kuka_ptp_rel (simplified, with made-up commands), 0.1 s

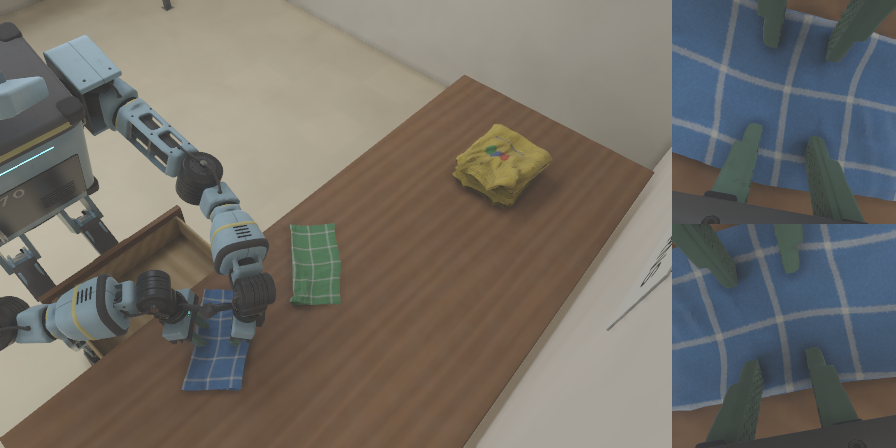R joints 82 -4 -63 66 43 -82 15, 568 90 806, 22 21 -95, 69 -72 0, 35. L joints 98 11 -75 35 -93 89 -114, 626 147 805, -21 -21 -95, -69 72 0, 35. Torso joints 415. Base. Camera 1114 -93 1903, -39 47 -79, 74 68 4

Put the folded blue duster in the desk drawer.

R: PTP_REL {A1 -0.02, A2 -0.02, A3 0.01, A4 -0.13, A5 0.02, A6 0.08, A7 -0.08}
L: PTP_REL {A1 0.01, A2 -0.11, A3 -0.01, A4 -0.19, A5 0.00, A6 -0.02, A7 -0.08}
